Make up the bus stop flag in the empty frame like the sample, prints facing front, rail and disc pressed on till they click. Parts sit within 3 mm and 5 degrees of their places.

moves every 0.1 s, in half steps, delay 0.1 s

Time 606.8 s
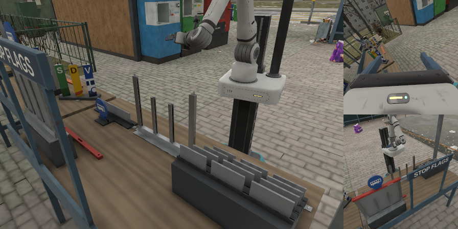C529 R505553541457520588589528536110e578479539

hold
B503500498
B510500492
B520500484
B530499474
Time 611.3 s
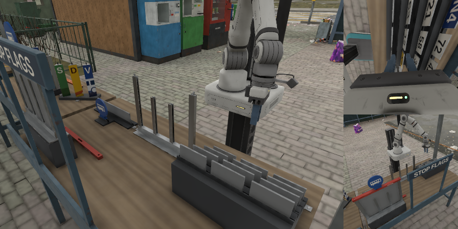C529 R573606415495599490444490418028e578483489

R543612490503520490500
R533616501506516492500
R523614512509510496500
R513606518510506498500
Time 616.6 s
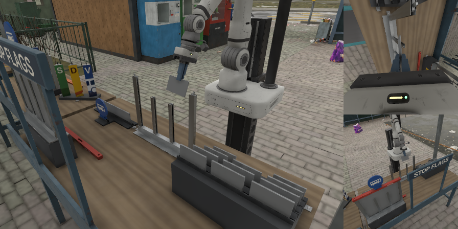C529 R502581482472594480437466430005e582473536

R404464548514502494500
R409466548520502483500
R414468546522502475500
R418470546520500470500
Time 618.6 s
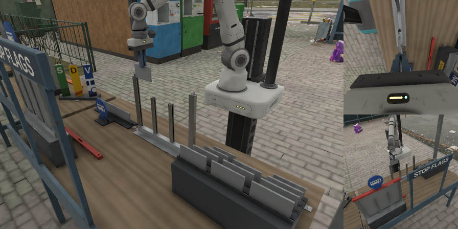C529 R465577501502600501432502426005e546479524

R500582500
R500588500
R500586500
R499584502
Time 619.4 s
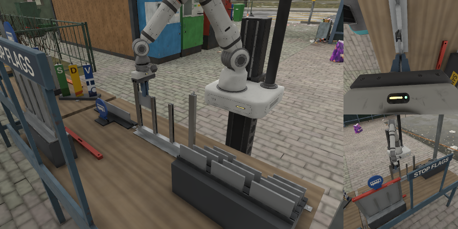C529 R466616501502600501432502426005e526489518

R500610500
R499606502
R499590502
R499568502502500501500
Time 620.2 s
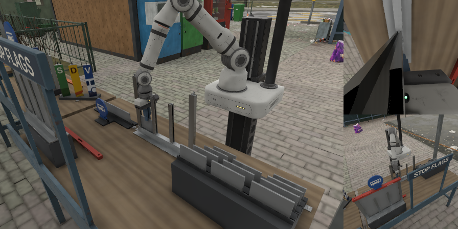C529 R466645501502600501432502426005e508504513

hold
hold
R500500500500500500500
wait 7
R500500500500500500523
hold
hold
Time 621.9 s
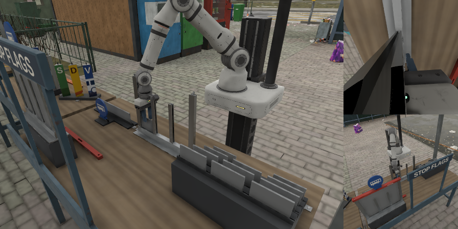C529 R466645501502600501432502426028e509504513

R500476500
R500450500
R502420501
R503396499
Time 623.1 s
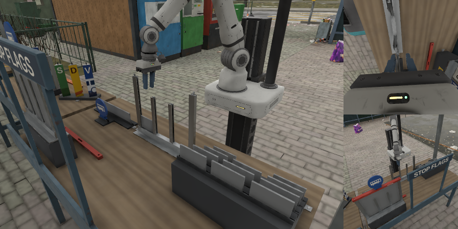C529 R473593488487599495433487427028e549478520

R538454425478500531500
R545464415478498527500
R553476408480498517500
R558488402484498505500
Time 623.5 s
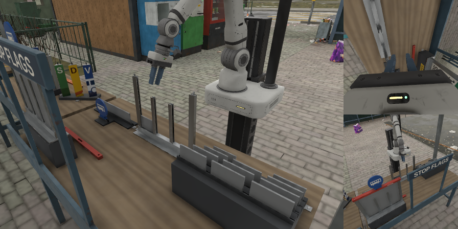C529 R480585474470594482438466429028e561475523

R562500399487498495500
R564508400490496493500
R565516403490496493500
R566520404490496493500
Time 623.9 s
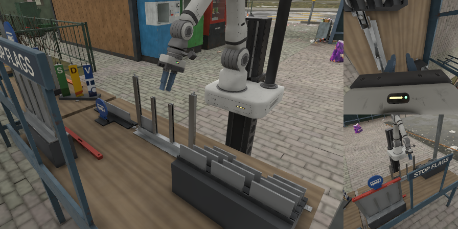C529 R493586453471592474438461432028e564475520

R573524409491498491500
R581524415492498489500
R593524430494496490500
R601526446494496490500
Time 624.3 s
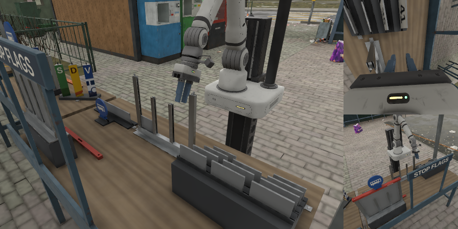C529 R512591433477592468437461433028e565476512

R604538463497496487500
R598554473505498485500
R581568481518498482500
R566578489528498480500
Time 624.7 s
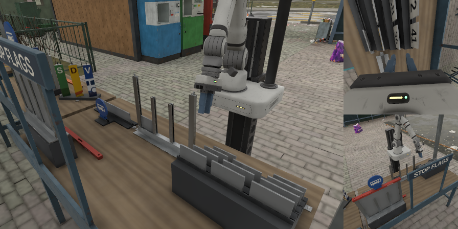C529 R532601427487595471435470431028e566478504

R549586496534500481500
R538594501535500484500
R526602502529500488500
R517604502522500491500
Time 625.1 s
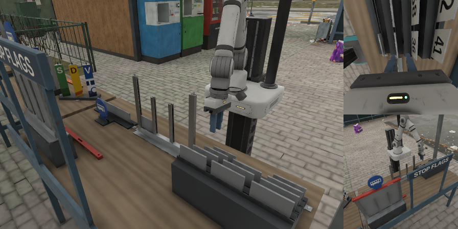C529 R540620427498600494433494426028e561488484

R509584500512500495500
R504556500505500498500
R502524501
hold
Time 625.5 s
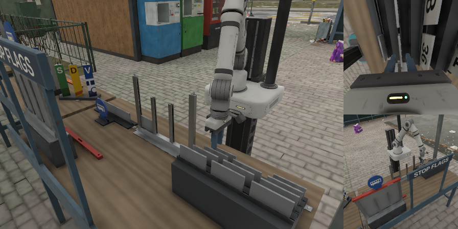C529 R541633427500600500432500426028e558495474

R499500502
hold
hold
R500500500
R501510498
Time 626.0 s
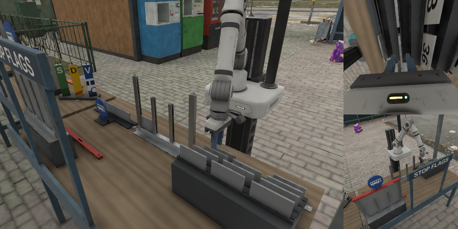C529 R541633427500600500432500426028e558495474

R504524497
R504536497
R501540498
R500536500
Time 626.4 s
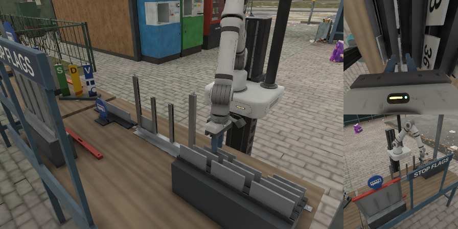C529 R542639426500600500432500426028e557499469

R500526500
R500512500
hold
hold
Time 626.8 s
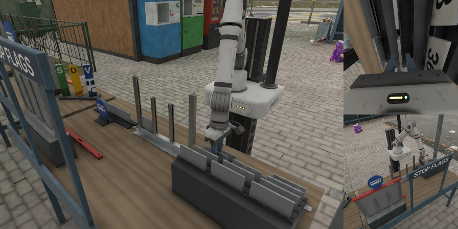C529 R542643426500600500432500426028e556501467

R502500501500500500472
hold
R500500500
hold
hold
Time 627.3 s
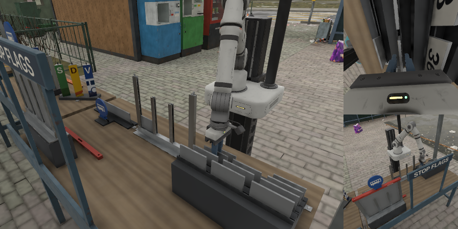C529 R542643426500600500432500426017e556501467

hold
hold
hold
R500496500
R500482500
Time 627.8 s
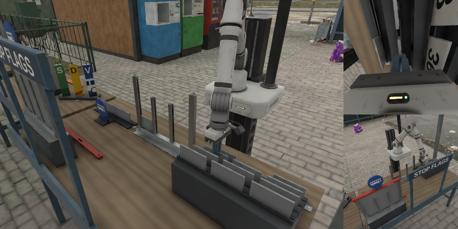C529 R542643426500600500432500426005e556501467

R500462500
R499436502
R499414502497500501500
R495398502493500501500
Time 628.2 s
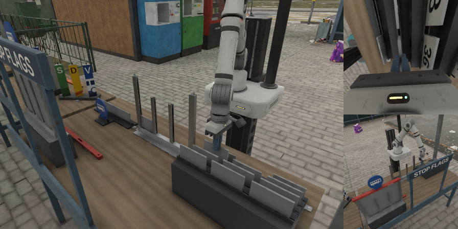C529 R542631426500600499432499426005e559494475

R487392503487500504500
R478396504478500509500
R472404506471500512500
R465414507468500515500
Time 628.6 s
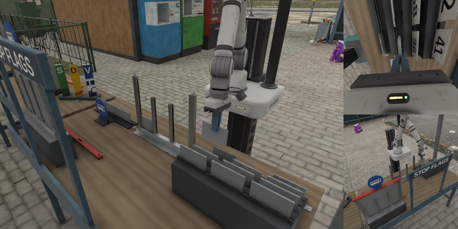C529 R538610427494599484433485428005e564482494

R454422511470502516500
R438430520476502517500
R424438531483502516500
R412452541493502514500
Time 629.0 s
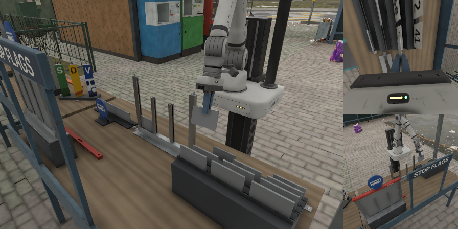C529 R525595431483593467435464433005e567476511

R408464550503502513500
R409472561506502510500
R414474573509502509500
R421472581509502509500
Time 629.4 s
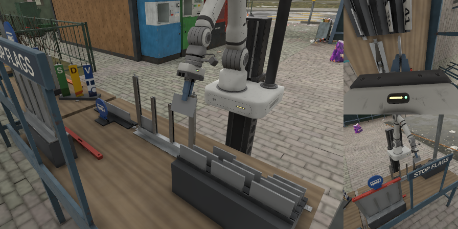C529 R507588443476592469437461433005e566475518

R428472585509504509500
R432474587509504509500
R431474588510502507500
R433474589513502500500
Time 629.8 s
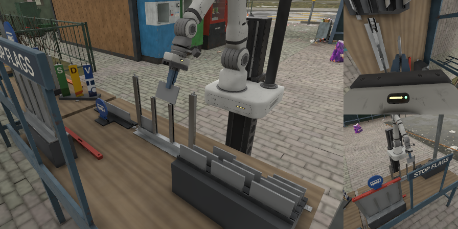C529 R492582461471592475438461431005e568474524

R434476590519502494500
R442478585523502485500
R448480581525502477500
R451480576523500471500
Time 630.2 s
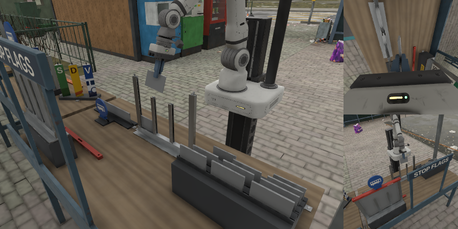C529 R481578477478596486435475428005e566474525

R452480577521500468500
R449478579516500472500
R447478579513500479500
R454482564506500487500
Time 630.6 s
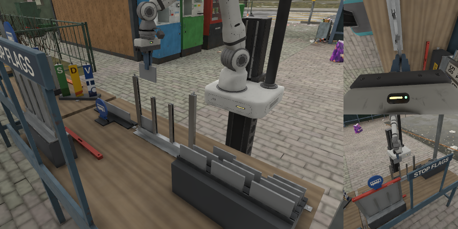C529 R469573495499600499432499426005e551477524

R467486544
R485492521
R496496507502500501500
R500500500
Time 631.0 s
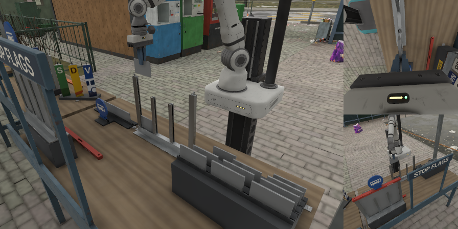C529 R465571501501600501432501426005e548478525

hold
hold
hold
R501512498
R501524498
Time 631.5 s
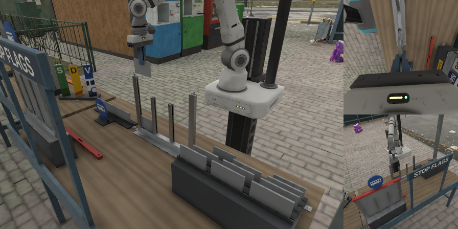C529 R465571501501600501432501426005e548478524

R500530500
R500530500
R502540501
R500556500
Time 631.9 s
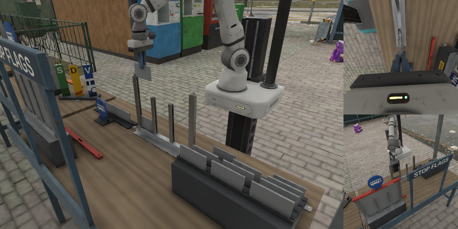C529 R465578501501600501432502426005e545479524

R500576500
R500586500
R500582500
R500574500
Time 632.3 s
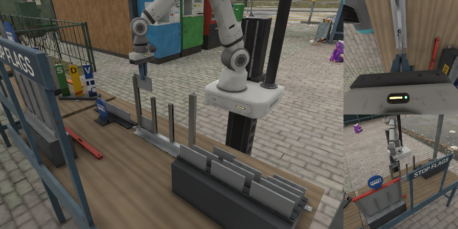C529 R465592501502600501432502426005e540481522

R500580500
R499594502
R499602502
R500598500
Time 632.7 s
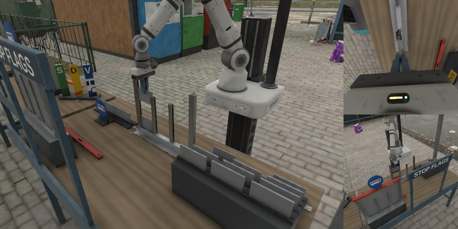C529 R465609501502600501432502426005e530487519

R499580502
R499560502
R499538502
R500524500
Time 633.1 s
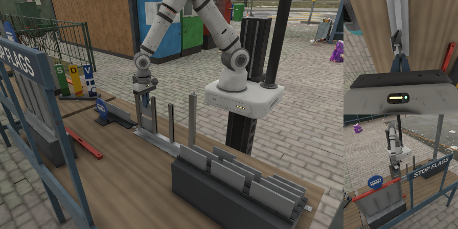C529 R466628501502600501432502426005e519495516

R500512500
hold
hold
R500500500
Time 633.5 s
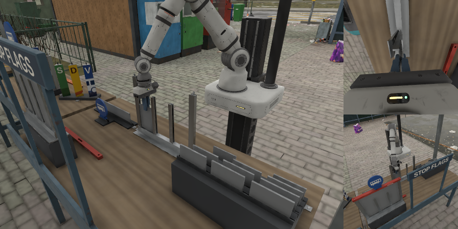C529 R466630501501600501432501426005e518495516

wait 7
R500500500500500500523
hold
hold
hold
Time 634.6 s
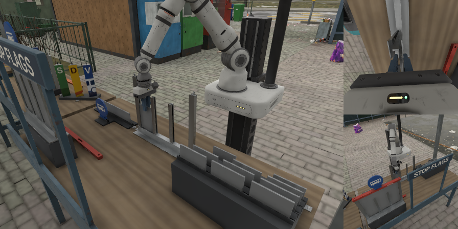C529 R466630501501600501432501426024e518495516

hold
hold
R500494500
R500476500
R500454500
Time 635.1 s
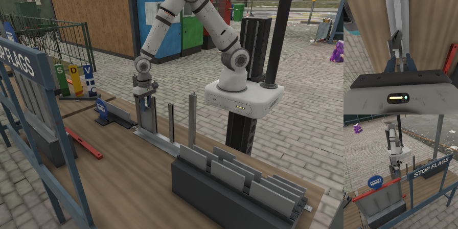C529 R466629501501600501432501426028e519494516

R504424496
R511402488
R520396474499500502500
R528402463497500505500
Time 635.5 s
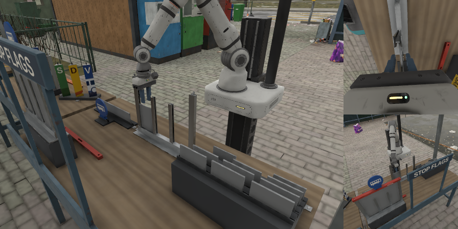C529 R467612499501600501432501426028e531486518

R534418446493500514500
R540434435488500523500
R542452429484500528500
R543466428480500530500
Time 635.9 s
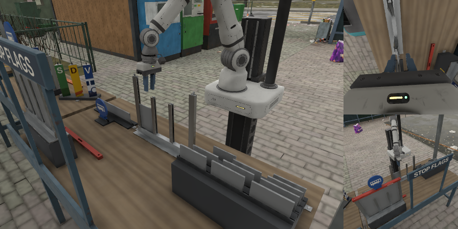C529 R473598489491600496433491426028e545480519

R547480421478500529500
R553488412477500524500
R560492407480498512500
R565496407486498502500
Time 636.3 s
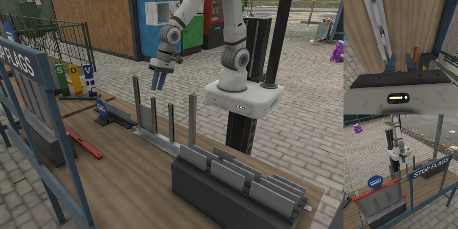C529 R483592473471594482437467430028e559475521

R566498405489496495500
R567500406490496493500
R567500406491498491500
R569500407491498491500
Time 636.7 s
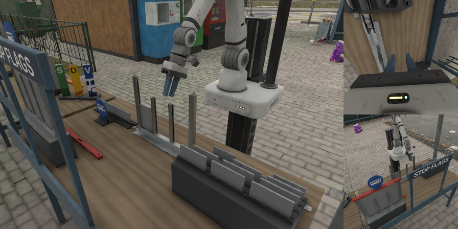C529 R496592453472592473438461432028e563475518

R570500405491496491500
R569502407491496491500
R566508408495498488500
R565520412502498487500
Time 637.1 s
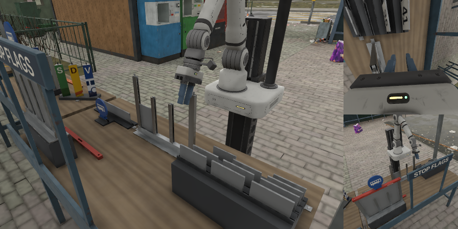C529 R511592434477592468437460433028e564476511

R560538421513498484500
R555552436522498482500
R543560454528498480500
R533568470531498482500
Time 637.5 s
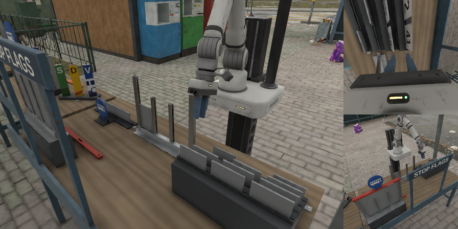C529 R524600417488597478434476429028e560483492

R523582480530500484500
R516588486527500487500
R508574493518500491500
R505550498
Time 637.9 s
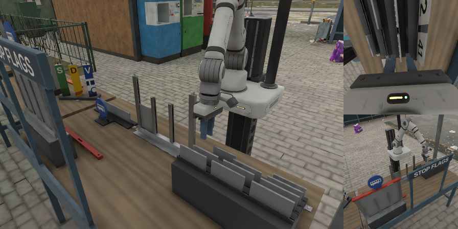C529 R529617413499600498433498426028e555495475

R504524502
R502508501500500500500
hold
hold
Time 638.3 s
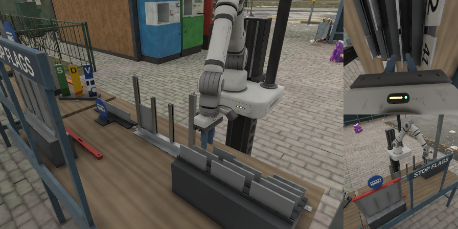C529 R529622413500600500433500426028e554496473

R498510499
R498524499
R499538497
R498542499500502500500
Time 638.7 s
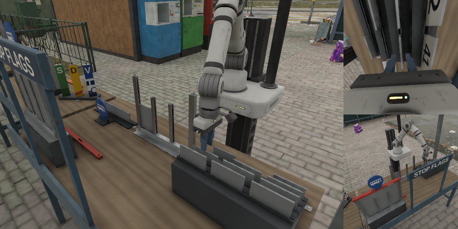C529 R529625413500600500433500426028e553499471

R500536500
R500524500
R500512500
hold
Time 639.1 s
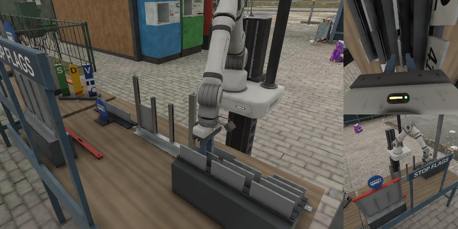C529 R529632412500600500432500427028e552501468

hold
R500498500500500500472
hold
hold
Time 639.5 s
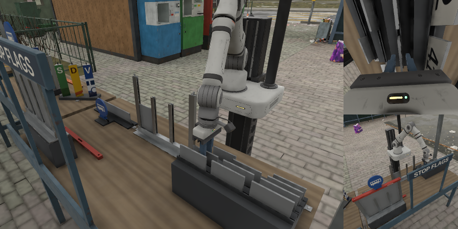C529 R529632412500600500432500427021e552502468

hold
hold
R500500500
R500498500
R500482500
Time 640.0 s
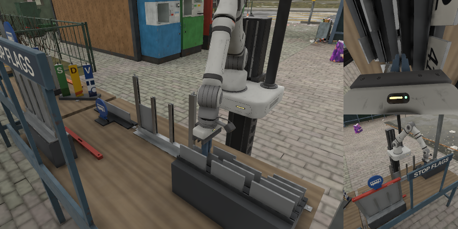C529 R529632412500600500432500427005e552502468

R500462500
R499434502
R497414505497500501500
R489400512489500504500
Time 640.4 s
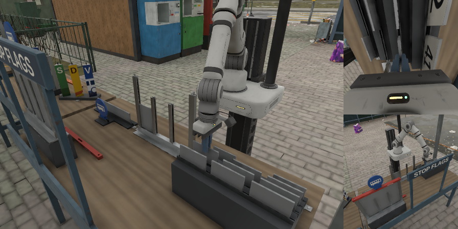C529 R529622412500600500432500427005e555495475

R481398520480500508500
R475412528473500513500
R468428533469500518500
R458440544470500520500
